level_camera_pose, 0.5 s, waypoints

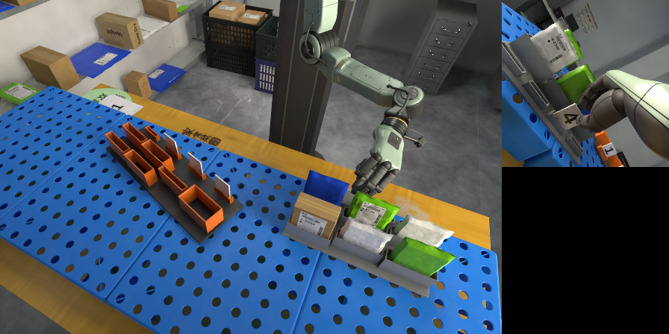R 288 598 440, -55 79 -29, -19 -45 -87, 21, tips 19 36 149, 31 76 150, 8 76 150, -13 48 80. Camera 774, 1 76 65, 100 -1 0
R572649360445579471481455413021t500500500i500500500m500500500r500500500

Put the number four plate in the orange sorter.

R572655360445578471481454413007t500507499i500493500m500493500r500500499
